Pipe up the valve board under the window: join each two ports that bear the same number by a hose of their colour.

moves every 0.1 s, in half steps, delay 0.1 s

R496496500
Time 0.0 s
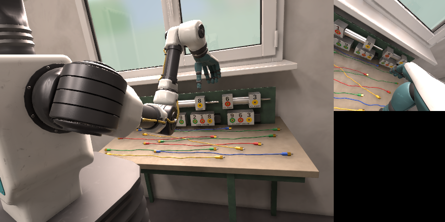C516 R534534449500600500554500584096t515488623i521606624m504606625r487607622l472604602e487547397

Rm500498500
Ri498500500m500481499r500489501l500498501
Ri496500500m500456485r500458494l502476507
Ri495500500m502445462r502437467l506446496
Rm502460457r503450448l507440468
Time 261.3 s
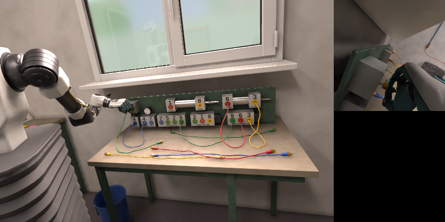C516 R429581547553584510583450476000t519536606i518556608m507545563r490542556l478542551e388554468

hold
hold
hold
R498496504502502500500
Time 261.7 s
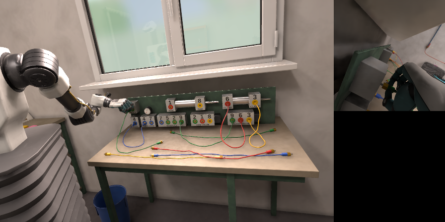C516 R429581548553584510583450476000t518536606i518557608m507545563r490542556l478542551e388553469

R500494510506508498500
R499494514508512498500
R499492516508514498500
R501492516508514498500
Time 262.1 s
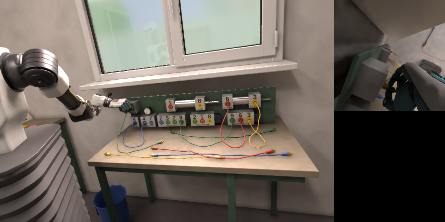C516 R429581549555583509581450469000t518536606i518557608m507545563r490542556l478542551e387550472

R501490518508512496500
R503490518508510498500
R503490518508508498500
R503490520506506498500
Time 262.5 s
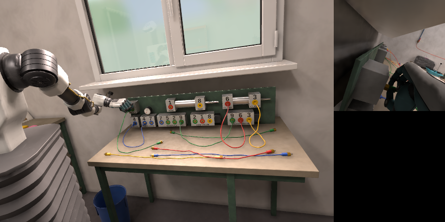C516 R429581550557582508577450461000t515536606i518557608m507545563r490542556l478542551e386543477

R503490520504504498500
R501490518504504500500
R501488520
hold
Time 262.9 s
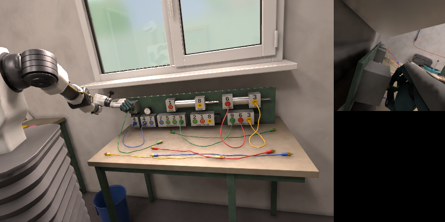C516 R430581551558581508575451457000t513537606i518558609m507545563r490542556l478542551e385536481

hold
hold
R501488516500494502500
R502488510496488502500
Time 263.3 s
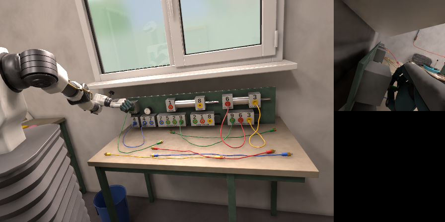C516 R430581551558581508575451456000t513538606i518559609m507545563r490542556l478542551e384531484

R502488506496486502500
R502488502494484502500
R500490498492482504500
R500490494492482504500
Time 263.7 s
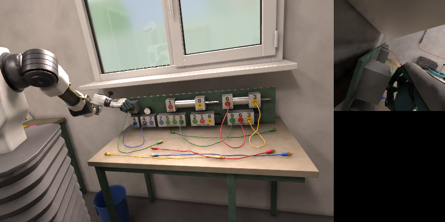C516 R430581550555583510580451465000t515537606i518558609m507545563r490542556l478542551e386544476

R500490492492482502500
R500490492494488502500
hold
hold
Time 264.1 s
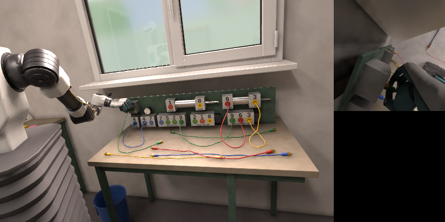C516 R430581550553584511583451476000t517537606i518558609m507545563r490542556l478542551e388552470

R498492494
hold
R498494496
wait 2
Rt504526478r500501500
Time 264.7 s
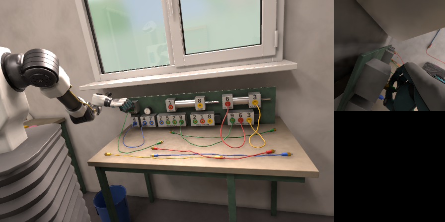C516 R430581550553584511584451476000t517537606i518558609m507545563r490542556l478542551e388552470

Rt502519487i504479487
Rt500505498i501494498r500500499
Rt500499500i500501500r500499500
Rt500497499i499504499
Rt500495499i499506499m500500501r500500501l500500501
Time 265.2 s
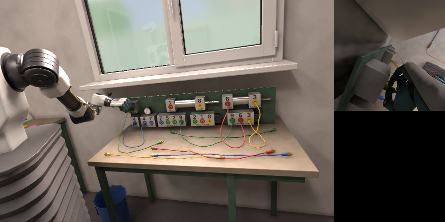C516 R430581550553584511584451476001t517535607i518557609m507545563r490543556l478542551e388552470

Rt500490501i498511499m500499505r500500503l500499504
Rt500492500i499507499m500500506r500499504l500499503
Rt500497500m500500506r500498507l501498505
R496496498m500500506r500499505l501500503
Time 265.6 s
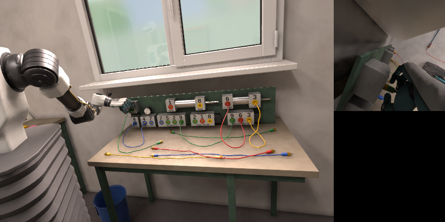C516 R430581550553584511584451476016t517526607i517568608m507544567r490542559l478541554e388552470

R490488498502498502500i500499500l500500503
R482480495504498502500m500499503r500500502l500500502
R476468489r500500502
R477464475498502498500
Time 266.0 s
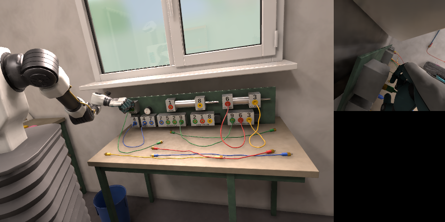C516 R428579550552585513584452476015t517526607i517568608m507544573r490541564l478540558e388552469

R492462454490504492500r500500501l501500501
R513468433483508483500
R542478414481510479500
R564494407485510483500l500499501
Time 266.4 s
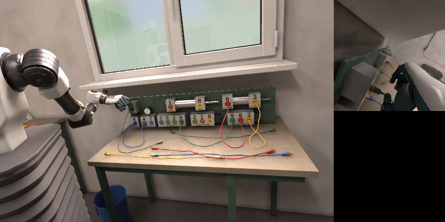C516 R427573542556582507581447477014t517526607i517567608m507543574r490541566l479540559e387556465

R580514409494508492500
R588530418504506498500
R591542426512504507500
R589548430517504513500
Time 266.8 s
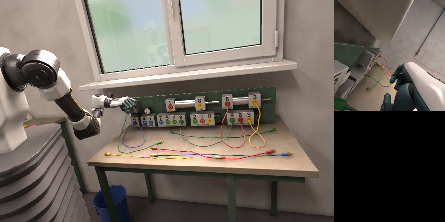C516 R442575525562579500576440476014t517526607i517567608m507543574r490540566l478539560e399566452

R589554430521502519500
R585560428525502523500
R581564425527502531500
R567566423528502539500
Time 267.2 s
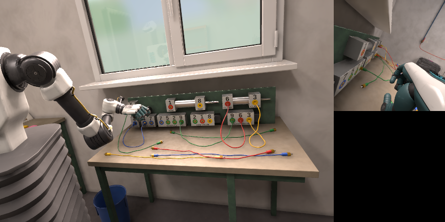C516 R459587511552585510582453467014t517526607i517567608m507543574r490540566l478539560e418571436

R544566418524504547500
R520564417518506551500
R497552428510506544500
R484536443503506534500
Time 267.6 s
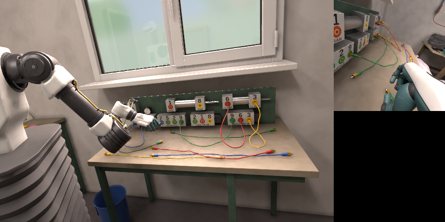C516 R468600497527593525590485460014t517526607i517567608m507543574r490540566l478539560e442564415

R483518467499504520500
hold
hold
hold
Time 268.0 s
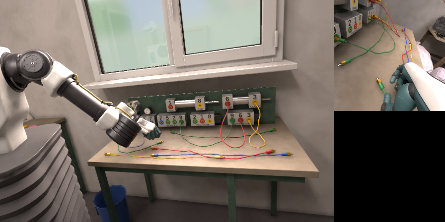C516 R466606489512596526590500457014t517526607i517567608m507543574r490540566l478539560e452557409

R500498500
R502502500t500499500i500502500
R508510502498504500500
R516518507498508500500
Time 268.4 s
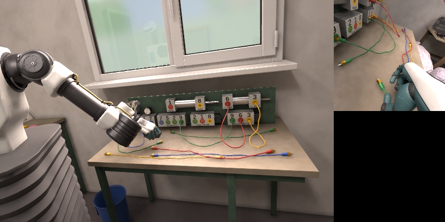C516 R466606489512596525590500457014t517526607i517567608m507543574r490540566l478539560e452557409

R522526511500510500500t500499500
R524530511500510500500
R520530509500508500500
R514526507
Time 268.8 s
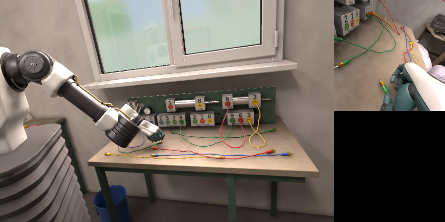C516 R470611491513596524588500452016t517525607i517569608m507543574r490540566l478539560e450559411

R506524504500502500500
R502518500
R498514498
R500506500
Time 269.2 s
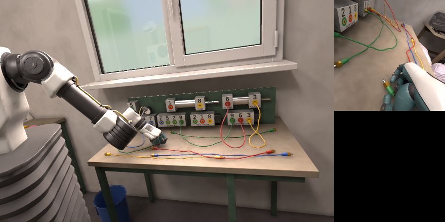C516 R472616492514596523587500450016t517525607i517569608m507543574r490540566l478539560e447561413

hold
hold
hold
R498498500t501505500i501495500
hold
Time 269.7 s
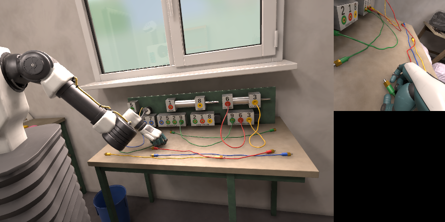C516 R472617492514596524587500450016t517525606i517569608m507543574r490540566l478539560e446562413

Ri500495500
Ri500495500
Rt500501500i500495500
Rt500502500i501495500
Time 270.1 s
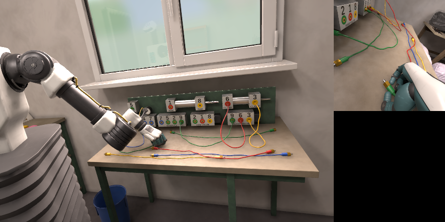C516 R472617492514596524587500450008t518530606i518562608m507543574r490540566l478539560e446562413

Rt500503500i501495500
Rt500503498i501496498l501500499
Rt501512494i502489493m500500498r500500498l501501498
Rt502519490i503483488m500500497r500500497l501500497
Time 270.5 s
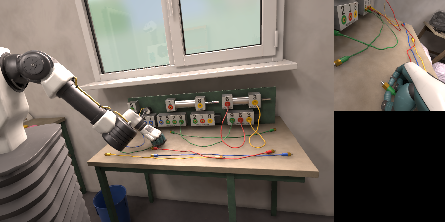C516 R472617491514596523587500450004t518532606i519558607m507543574r490540566l479539559e446562413

Rt502514493i503488492m500500497r500500497l501500497
Rt501511496i501490496m500500497r500500497l501500497
Rt501508498i501492497m500500497r500500497
Rt501508497m500500497r500500497l500500498
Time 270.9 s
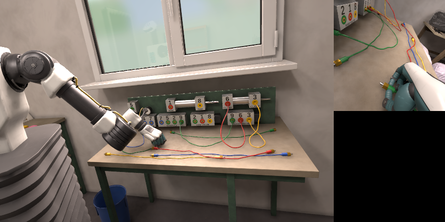C516 R472618492514596523587500450001t518535605i519557607m507543570r490540562l479539556e446562413

Ri502491495m500500497r500500497l500500498
hold
Rm500500497r500501497l500501498
R498498502
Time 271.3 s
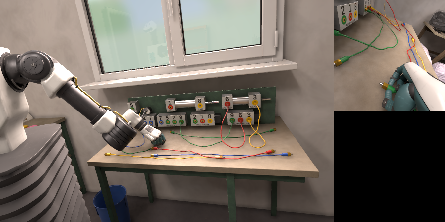C516 R472617492514596524587500450001t518534606i519557607m507543566r490540559l479539553e446562413

hold
Rm500501498r500501499l500501499
hold
hold
R500490502498500500500t502511494i502489494m500501500r499501499l500501499
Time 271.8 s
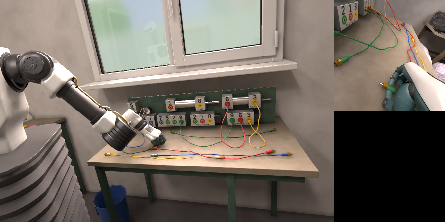C516 R472617492514596523587500450001t518534606i519557607m507544563r490542557l478541551e446562413

R502480506494500500500i502488493
R505464512492498502500t502513494i502486493
R507454520492496504500t502513494r500501500
R511448534494492508500
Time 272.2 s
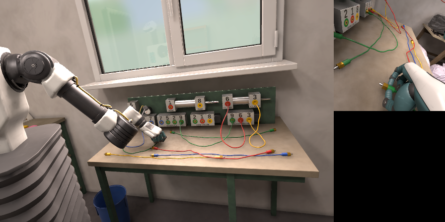C516 R473615493513597521587499450001t518535605i520557607m507545563r490542556l478542551e447561415

R514448553499488512500
R521462573507482520500
R524478591515478529500
R528494597524480537500t501515491i503486490
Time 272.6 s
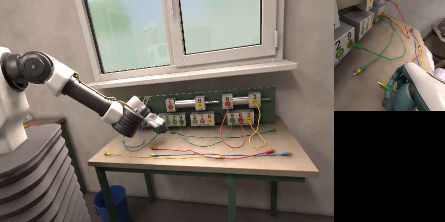C516 R476606505501598522591508459001t519534606i518556608m507545563r490543556l478542551e454554422

R526502593530484541500t502518489i504483488
R523506573528490535500t502521487i505481485
R514506549523494527500t502523485i505478483
R505504522515498515500t503525482i506476480
